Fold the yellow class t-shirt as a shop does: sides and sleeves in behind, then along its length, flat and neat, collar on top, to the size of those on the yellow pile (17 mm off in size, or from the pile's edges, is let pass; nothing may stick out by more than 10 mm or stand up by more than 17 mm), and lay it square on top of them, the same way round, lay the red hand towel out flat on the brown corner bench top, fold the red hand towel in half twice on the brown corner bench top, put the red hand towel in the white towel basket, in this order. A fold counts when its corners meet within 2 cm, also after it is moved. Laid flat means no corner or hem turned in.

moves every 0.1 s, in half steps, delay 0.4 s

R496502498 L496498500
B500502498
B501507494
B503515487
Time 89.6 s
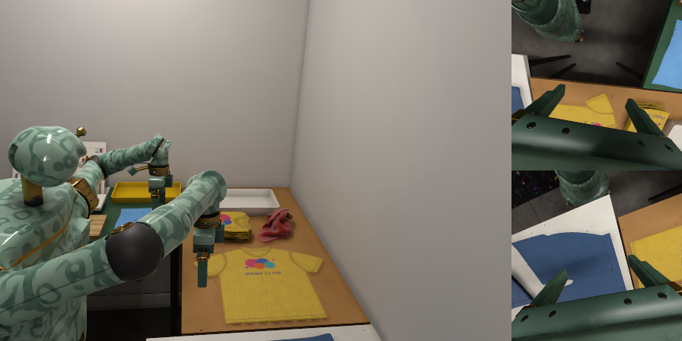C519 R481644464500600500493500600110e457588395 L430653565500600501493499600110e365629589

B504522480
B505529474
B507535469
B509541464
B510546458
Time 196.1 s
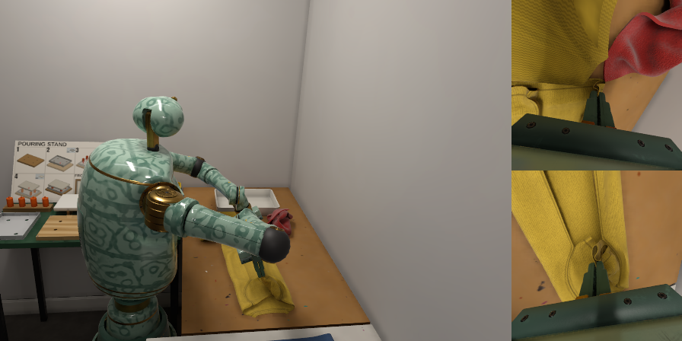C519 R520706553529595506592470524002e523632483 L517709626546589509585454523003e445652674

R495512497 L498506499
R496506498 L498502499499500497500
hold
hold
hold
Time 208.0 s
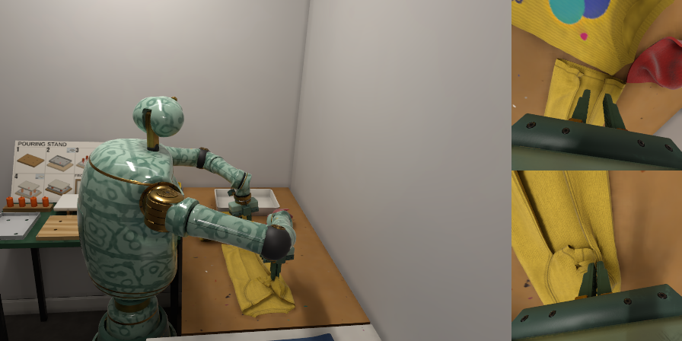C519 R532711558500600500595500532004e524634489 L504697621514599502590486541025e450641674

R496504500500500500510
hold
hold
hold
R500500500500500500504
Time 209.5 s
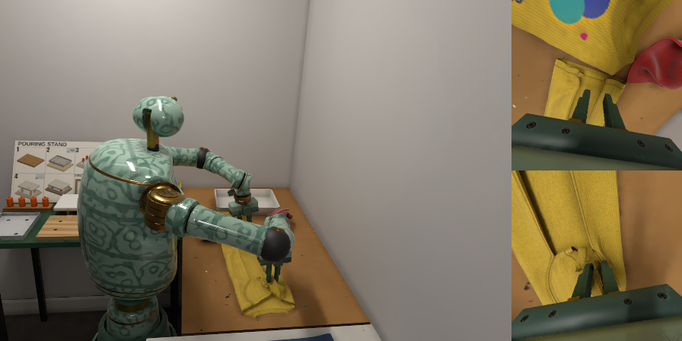C519 R531713558500600500595500532018e524635489 L504697621514599502590486541025e450641674

R498492499500500500493
R498490499500500500495
hold
hold
R498498499500500500494
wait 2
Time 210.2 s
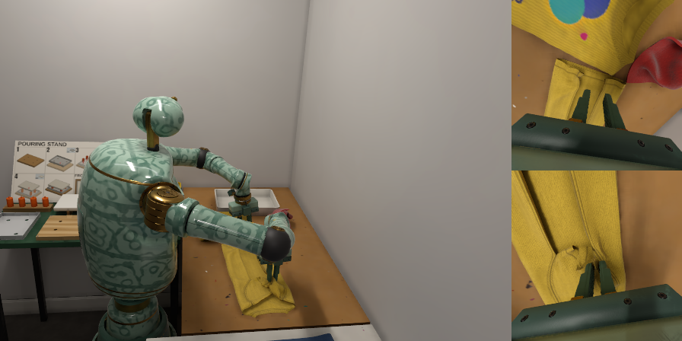C519 R530711558500600500595500532013e524635489 L504697621514599502590486541025e450641674

R497500501500500500504
R497500501500500500495
hold
hold
hold
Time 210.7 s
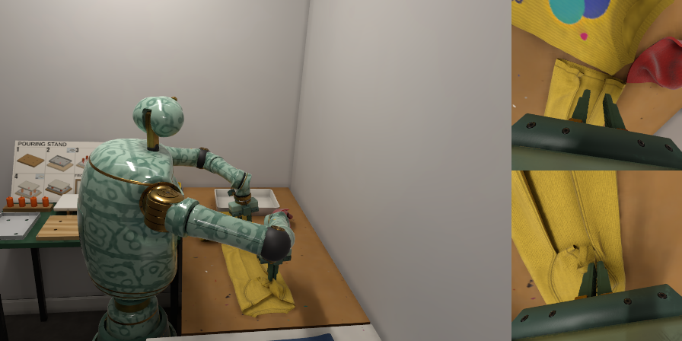C519 R530711558500600500595500532004e524634489 L504697621514599502590486541025e450641674

hold
R498496499500498500500
R497494496500496500500
R496490496500492500500
R496488496500490500500
R494486495500488500500
R494484495500486500500
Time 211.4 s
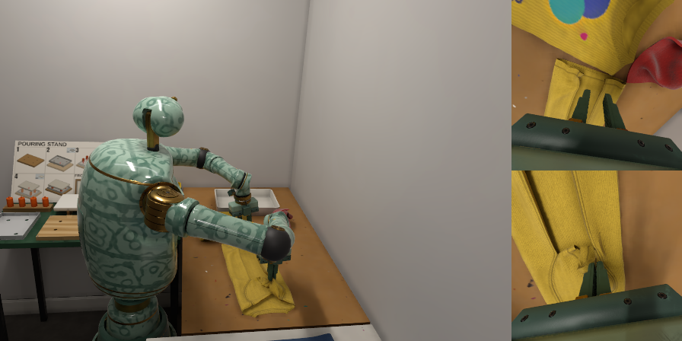C519 R530711558500600500595500533003e524634489 L504697621514599502590486541025e450641674

R494484495500486500500
R494486495500488500500
R495490497500492500500
R496492498500494500500
R498496499
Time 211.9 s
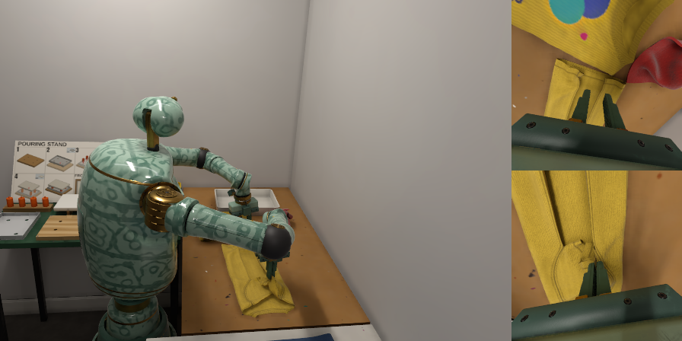C519 R528707556500600500590500544003e524631487 L504697621514599502590486541025e450641674

hold
hold
hold
hold
R496498498500496500500
R496498496500494500500
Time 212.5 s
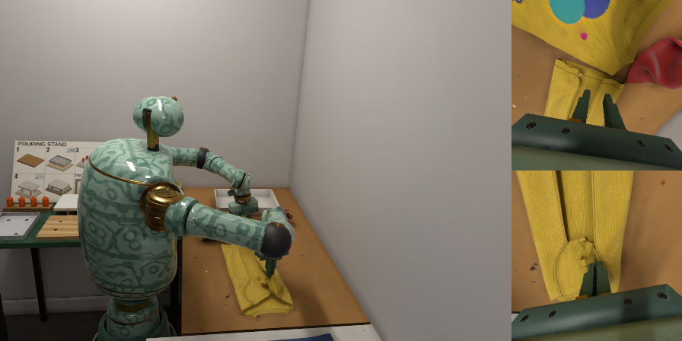C519 R528706556500600500588500548003e524630486 L504697621514599502590486541025e450641674

R493498492500490500500
R487498489500486500500
R486496488500482500500
R486496488500482500500
R487496489500482500500
R489496490500484500500
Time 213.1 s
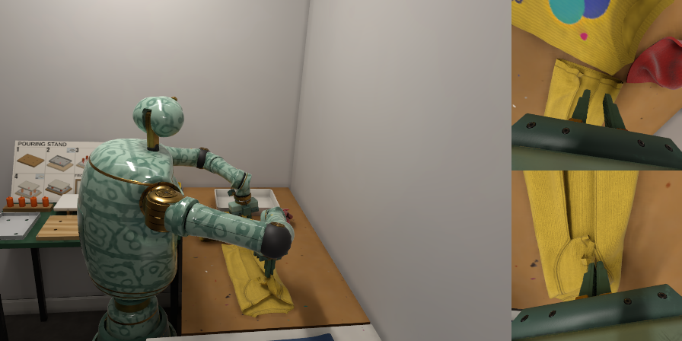C519 R526705554500600500584500554003e524630485 L504697621514599502590486541025e450641674

R491498491497488501500
R492498494497492501500
R495498497500494500500
hold
hold
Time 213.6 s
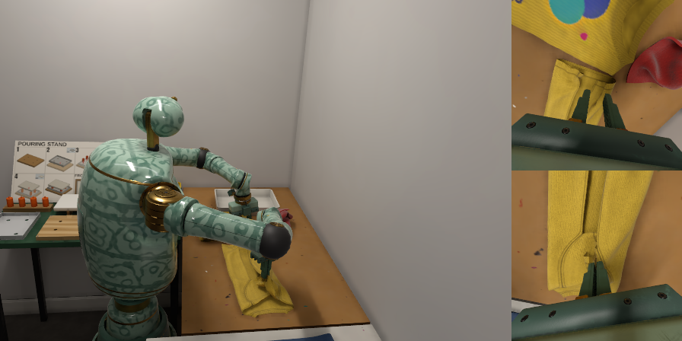C519 R523705552500600500576500565003e523629482 L504697621514599502590486541025e450641674

R500500500
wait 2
L504500493497500501500
L508500484496502500500
L513500473491504500500
L519500462487506500497
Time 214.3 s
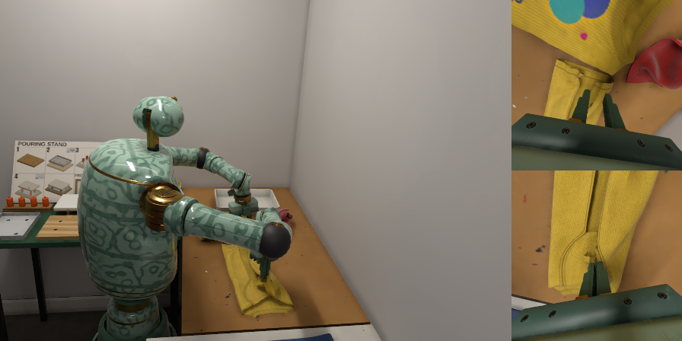C519 R523705551500600500573500568003e523628482 L504697621514599502590486541025e450641674

L526502453484508501500
L531502446480510499497
L533502443479510498500
L532502440479510498497
L533502438479510498500
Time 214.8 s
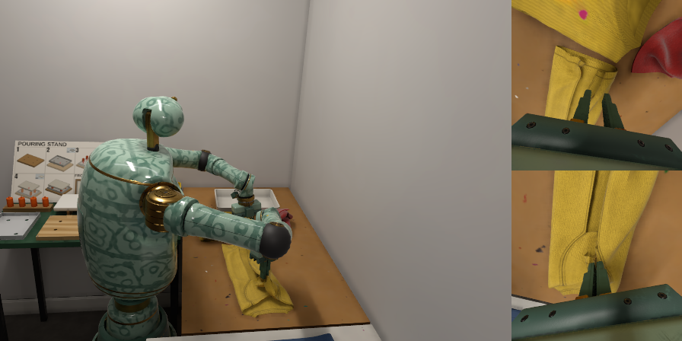C519 R523705551500600500573500568003e523628482 L509698613513599493592491538022e454643670

L532504440479508498500
L529504445479508496500
L525504450481508497484
L522504455483506498500
L520506459484506496500
